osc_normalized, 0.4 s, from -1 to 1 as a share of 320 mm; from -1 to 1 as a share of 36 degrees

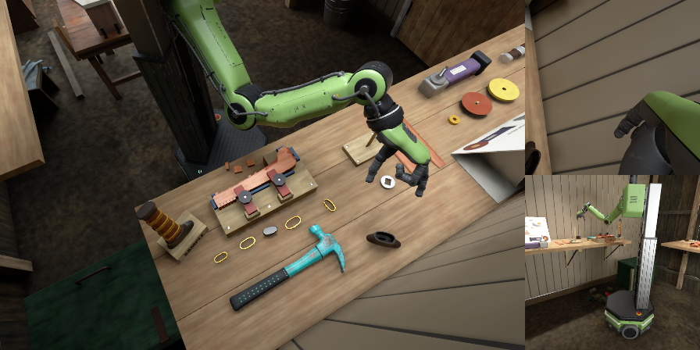R 618 -495 1071, 1 -53 -85, 97 -21 14, 58, tips 15 -3 124, 15 97 126, 6 44 74, -10 40 66. Base. Camera 390 -784 1623, -9 42 -90, 98 18 -1

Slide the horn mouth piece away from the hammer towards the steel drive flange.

[-0.104, 0.179, -0.014, 0.144, -0.117, -0.060, -0.22, 0.000, 0.000, 0.000, 0.000, 0.000, 0.000, 0.000, 0.000, 0.000, 0.000, 0.000, 0.000, 0.000, 0.000, 0.000]
